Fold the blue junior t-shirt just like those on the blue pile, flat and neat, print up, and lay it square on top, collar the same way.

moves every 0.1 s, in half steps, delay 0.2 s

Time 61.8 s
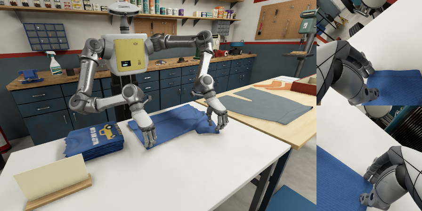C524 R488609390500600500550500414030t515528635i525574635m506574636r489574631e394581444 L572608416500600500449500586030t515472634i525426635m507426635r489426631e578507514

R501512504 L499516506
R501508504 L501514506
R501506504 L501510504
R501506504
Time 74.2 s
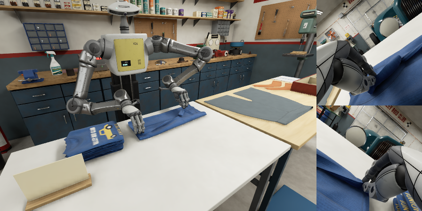C524 R476608410525586456544450425000t519550631i524564636m507559634r489557631e370597473 L540605471525587457456550575000t519447631i524436637m506443634r489446631e589532541

Rt502520490 Lt501481490
Rt502520490 Lt501481491
Rt502520490 Lt501481491
Rt502520490 Lt501481491
Rt502520490 Lt501482491
Rt502520490 Lt501482490
Rt502520490 L500502502t501482491
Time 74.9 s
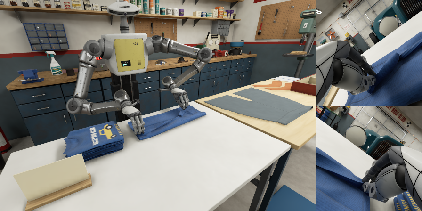C524 R476609410525586456544450425000t519550631i524564636m507559634r489557631e370597474 L540606471525587457456550575000t519447631i524435637m506444633r489446631e588533541

Rt502520490 Lt501482491
Rt502520490 Lt501482491
Rt502520490 Lt501482491
Rt502520490 Lt501482491
Rt502520490 Lt501482490
Rt502520490 Lt501482490
Rt502520490 Lt501482490
Rt502520490 Lt501482490
Rt502520490 Lt501482491
Rt502520490 Lt501482491
Rt502520490 L502500502t501482491
R502496502t502520490 L504492499t501482491
R502494502t502520490 L505484495t501482491
R504492497t502520490e501490480 L508474489t501482491
R505490495t502520490 L512464482t501482491
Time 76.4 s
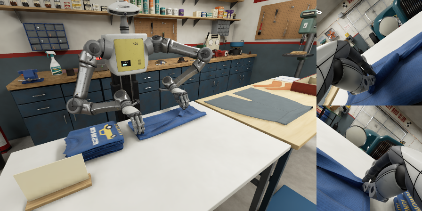C524 R476608410525586456544450425000t519550631i524564636m507559634r489557631e370597474 L541606471525587457456550575000t519446631i524435637m506445633r489446631e589533541

R507488493t502520490 L515464478t501482491e502462484
R507490493t502520490 L516466473t501482490e499462480
R509490491t502520490 L520470469t501482490e499464482
R508492489t502520490 L521474467t501482490e500466484
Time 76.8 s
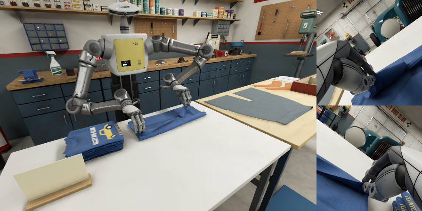C524 R477606408525586456544450425000t519550631i524564636m507559634r489557631e371596471 L543599467525587457456550575000t519447631i524435637m506445633r489446631e590526541

R508494489t502520490 L523478466t501482491
R509494491t502520490 L525482464t501482491
R509496491t502520490 L525488464t501482491
R509496491t502520490 L523490462t501482491e493486477
